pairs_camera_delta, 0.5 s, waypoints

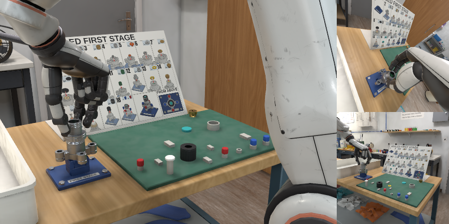R -205 22 798, 0 95 32, 39 -29 87, 38, tips 21 36 176, 34 96 178, 8 96 178, -15 58 85, -31 57 77. Base. Camera 406, 0 -95 -32

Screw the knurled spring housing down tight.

position x=+1 y=-1 z=-2 rotation rx=+0.6 ry=-37.0 rz=-11.6 grip=-12 thumb thumb_x=+0 thumb_y=+5 thumb_z=+0 index index_x=+0 index_y=-5 index_z=+0 middle middle_x=+1 middle_y=-6 middle_z=+0 ring ring_x=+0 ring_y=-1 ring_z=+9 little little_x=+1 little_y=-1 little_z=+8 | base forward=+0 left=+0 turn_left=+0.0
